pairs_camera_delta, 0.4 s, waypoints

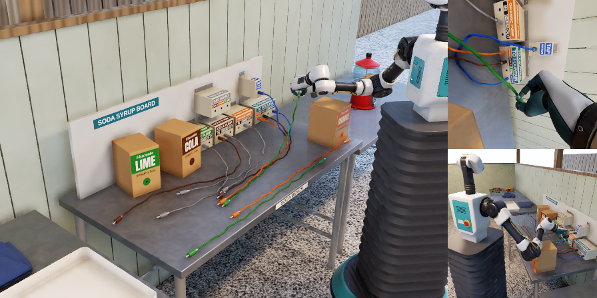R 376 -276 2494, 17 37 92, -97 -11 22, 3, tips 14 34 125, 16 59 126, 7 45 63, -10 43 56, -22 42 51. Base. Camera 1053, 1 -90 -44

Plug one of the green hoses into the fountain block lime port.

position x=-31 y=-5 z=+27 rotation rx=+0.3 ry=-15.2 rz=-9.2 grip=-3 thumb thumb_x=+3 thumb_y=+22 thumb_z=-8 index index_x=+4 index_y=-21 index_z=-9 middle middle_x=+0 middle_y=+0 middle_z=+0 ring ring_x=+0 ring_y=+0 ring_z=+0 little little_x=+0 little_y=+0 little_z=+0 | base forward=+0 left=+0 turn_left=+0.0
